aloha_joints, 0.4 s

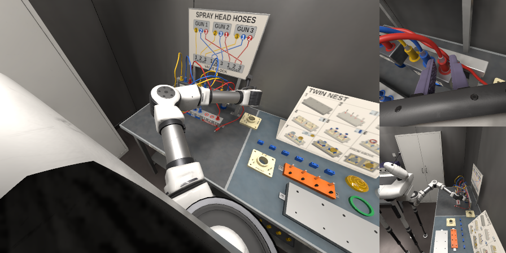R joints -57 101 99 102 143 74 -94, 904 164 173, 72 48 -50, 56 -83 0, 23. Torso joints 666. Base. Camera 236 42 596, 56 36 -75, 53 -85 0
[-0.989, 1.762, 1.731, 1.786, 2.495, 1.290, -1.636, 0.21, 0.666, 0.000, 0.000, 0.000]

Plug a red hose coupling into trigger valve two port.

[-1.002, 1.777, 1.725, 1.847, 2.490, 1.328, -1.664, 0.26, 0.666, 0.000, 0.000, 0.000]
